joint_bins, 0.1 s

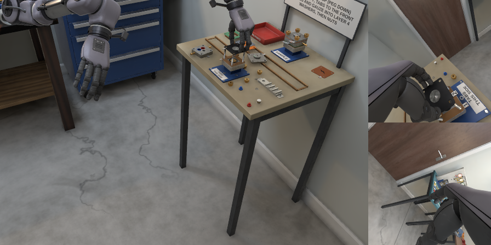R joints -17 26 135 159 94 -157, 339 -368 200, -13 -48 -87, 90 -42 10, 96, tips 15 -12 123, 26 105 124, 5 106 125, -16 106 122, -40 102 103. L joints -16 4 120 12 -67 -14, 385 256 119, 1 0 -100, -97 26 -1, 52, tips 14 -14 124, 23 -79 125, 5 -82 125, -12 -43 55, -28 -40 51. Torso joints 644. Base. Camera 1108 -761 797, -52 53 -66, 70 72 3

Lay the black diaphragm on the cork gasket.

128 128 128 128 128 128 255 128 128 128 128 128 128 128 128 128 128 128 128 128 128 128 127 128 127 128 131 128 100 128 128 128 128 128 128 128 128 128 128 128 128 128 128 128 128 128 128 128
